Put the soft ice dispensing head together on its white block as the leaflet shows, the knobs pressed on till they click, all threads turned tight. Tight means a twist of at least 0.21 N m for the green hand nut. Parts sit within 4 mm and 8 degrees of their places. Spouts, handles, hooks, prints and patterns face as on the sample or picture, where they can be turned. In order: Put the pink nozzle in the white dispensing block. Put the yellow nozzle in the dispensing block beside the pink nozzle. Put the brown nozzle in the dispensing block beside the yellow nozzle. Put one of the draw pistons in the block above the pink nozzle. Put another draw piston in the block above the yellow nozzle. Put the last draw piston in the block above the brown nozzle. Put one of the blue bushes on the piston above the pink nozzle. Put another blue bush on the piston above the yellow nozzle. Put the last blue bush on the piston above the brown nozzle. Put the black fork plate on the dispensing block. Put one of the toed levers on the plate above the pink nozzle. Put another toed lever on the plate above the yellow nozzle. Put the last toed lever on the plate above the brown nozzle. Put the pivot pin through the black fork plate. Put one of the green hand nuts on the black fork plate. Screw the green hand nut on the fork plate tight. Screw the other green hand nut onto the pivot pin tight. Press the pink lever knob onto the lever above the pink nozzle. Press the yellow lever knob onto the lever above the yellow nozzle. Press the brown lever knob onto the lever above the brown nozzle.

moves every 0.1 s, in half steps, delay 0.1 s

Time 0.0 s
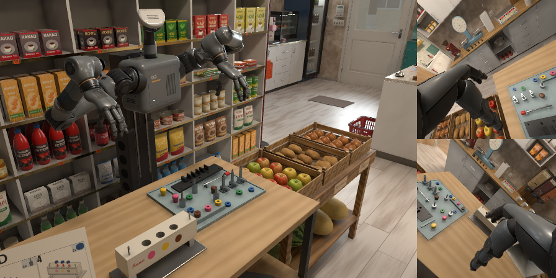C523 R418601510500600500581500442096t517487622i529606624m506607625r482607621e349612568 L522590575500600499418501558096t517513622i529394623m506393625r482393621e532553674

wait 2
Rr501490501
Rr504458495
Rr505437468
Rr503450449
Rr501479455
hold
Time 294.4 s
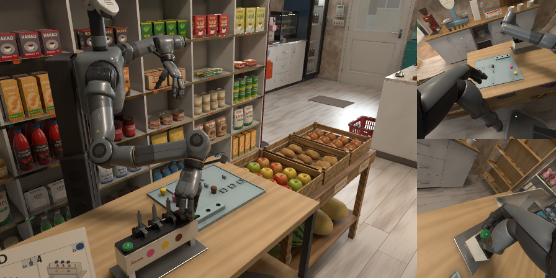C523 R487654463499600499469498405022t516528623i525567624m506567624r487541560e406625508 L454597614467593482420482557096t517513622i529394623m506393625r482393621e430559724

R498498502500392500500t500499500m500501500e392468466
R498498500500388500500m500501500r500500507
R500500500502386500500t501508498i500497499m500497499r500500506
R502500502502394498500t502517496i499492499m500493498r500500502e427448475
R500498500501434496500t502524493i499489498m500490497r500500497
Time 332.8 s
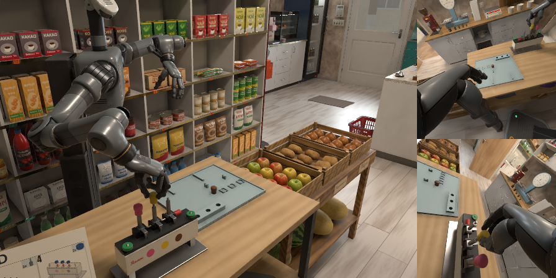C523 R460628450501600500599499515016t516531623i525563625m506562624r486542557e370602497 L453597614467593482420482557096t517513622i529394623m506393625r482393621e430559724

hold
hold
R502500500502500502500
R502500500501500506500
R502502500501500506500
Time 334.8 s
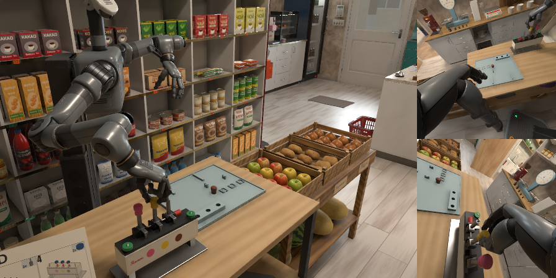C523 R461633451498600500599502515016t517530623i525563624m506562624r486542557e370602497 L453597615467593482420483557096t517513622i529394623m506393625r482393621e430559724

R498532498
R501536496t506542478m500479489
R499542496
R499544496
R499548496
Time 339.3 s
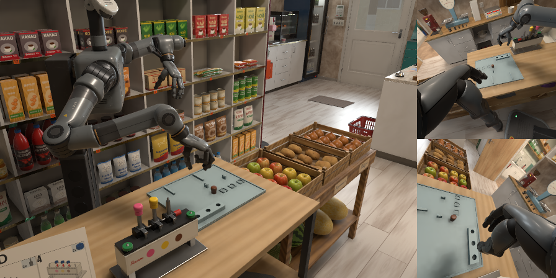C523 R494642517498600500599502515036t517521624i526573625m506573625r487540567e384607496 L453597614467593482420482557096t517513622i529394623m506393625r482393621e430559724

R542550583500500498500
R539558578
R536564572
R531570563
R522570547500500498500
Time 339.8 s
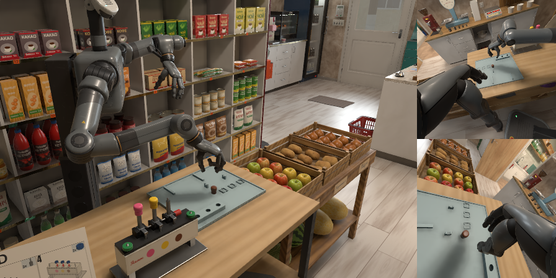C523 R504657535498600500599502515036t517521624i526573625m506573625r487540567e397616500 L453597614467593482420482557096t517513622i529394623m506393625r482393621e430559724

R513564531
R505552515
R503536507
R502520502
hold
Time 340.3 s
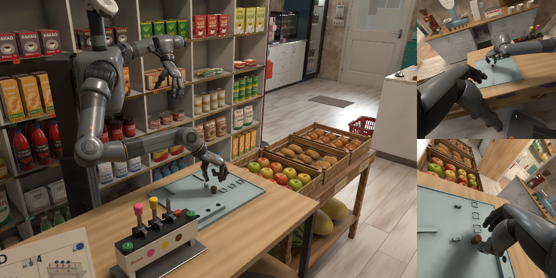C523 R506669540499600500599501515036t517521624i526573625m506573625r487540567e399621504 L453597614467593482420482557096t517513622i529394623m506393625r482393621e430559724

hold
hold
R498510500
R498522500
R500532500498500498500
R500534500
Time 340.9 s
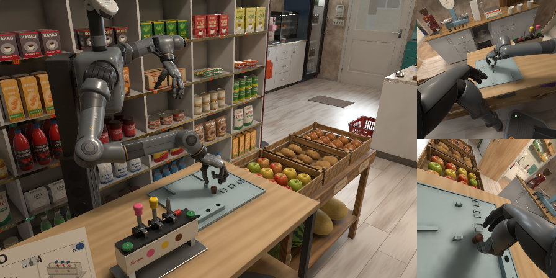C523 R506673540499600499599501515036t517521624i526573625m506573625r487540567e398622505 L453597614467593482420482557096t517513622i529394623m506393625r482393621e430559724

R500528500
R500520500t500503500i500497500m500497500
R500512502t500506500i500495500m500494500
hold
Rt500505500i500495500m500494500
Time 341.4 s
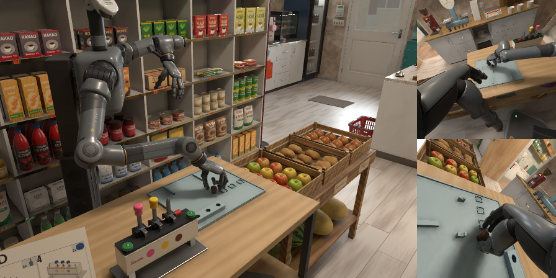C523 R506678540500600499599500515028t517525624i526570625m506569625r487540567e398624507 L453597614467593482420482557096t517513622i529394623m506393625r482393621e430559724

Rt500504500i500495500m500494500
Rt500504500i500495500m500494500
Rt500499500i500495500m500499500
Rt500501500i500499500m500498499
Rt502519495i499493498m500491496r500500499
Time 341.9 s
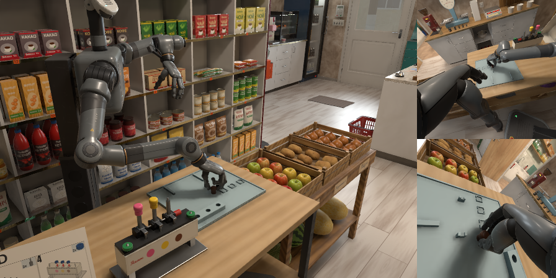C523 R506678540500600499599500515021t517526624i525564625m506564625r487540567e398624507 L453597614467593482420482557096t517513622i529394623m506393625r482393621e430559724

R500498498500502500500t504533487i499486495m500484493r500500497
R498476498500504500500t504533486i499485494
R497450495500508500500t503532487i499483494m500483493r500500497
R494428487500520500500m500482492r500500497
R490418476500532500500r500500497
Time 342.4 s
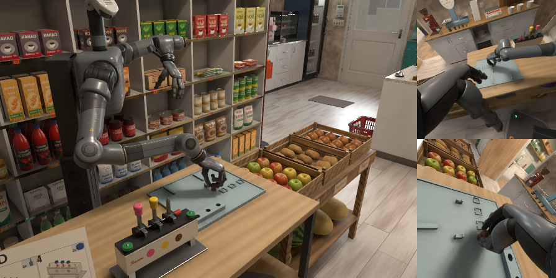C523 R505671539500600499600500510016t517531623i525564625m506563625r487540563e397623506 L453597614467593482420482557096t517513622i529394623m506393625r482393621e430559724

R484414463500538500500t504533485i499482493r500500497
R478418451500538502500t505537482i498480492m500480490r500500497
R474426442500538502500t506541479i498478491m500478488
R471432434500538502500t506542478i498477490m500477488r500501498
R469440427500540502500
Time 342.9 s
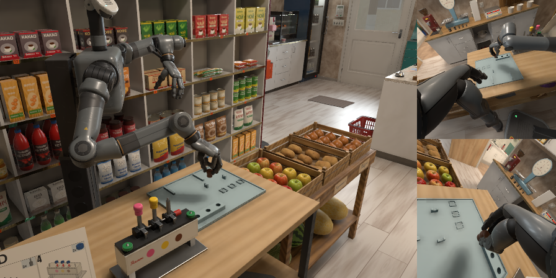C523 R499648525499600500596501472016t517531623i525563625m506563625r487541558e392622505 L453597614467593482420482557096t517513622i529394623m506393625r482393621e430559724

R467446423500540502500r500501499
R466452421498540502500e483490493
R466456419498538502500r500501499
R464462416498538500500
R463466414500540500500
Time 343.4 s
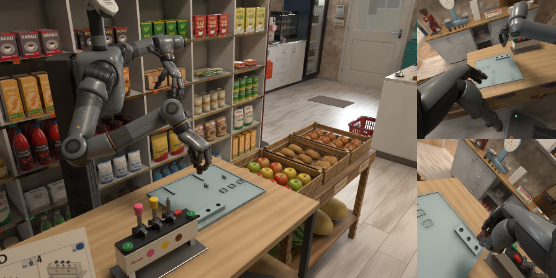C523 R491636506499600499582501442016t516531623i525563625m506563625r487542557e387620504 L453597614467593482420482557096t517513622i529394623m506393625r482393621e430559724

R463470412500540502500
R463474412498538502500
R463478412498538502500
R464482410500538502500e497492493
R464486410500538500500e498490491
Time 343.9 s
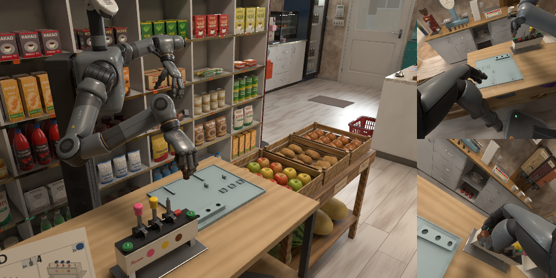C523 R480628482498600500555501417016t516531623i525563625m506563625r486542557e386620504 L453597614467593482420482557096t517513622i529394623m506393625r482393621e430559724

R463488412498538500500
R467494423498534502500
R473500436498528502500
R480508454498518500500
R485512469498510500500t505536483i498480492m500479490r500501499
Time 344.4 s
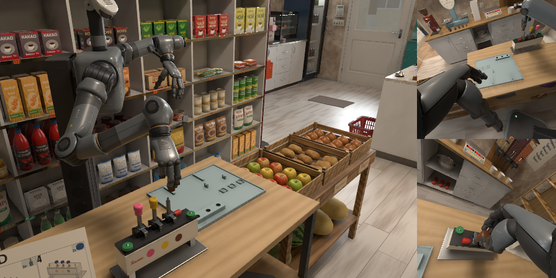C523 R471627460498600500527500404016t516531623i525563625m506563625r486542557e386619503 L453597614467593482420482557096t517513622i529394623m506393625r482393621e430559724

R493508484t504530487i499483494m500482492
hold
hold
hold
hold
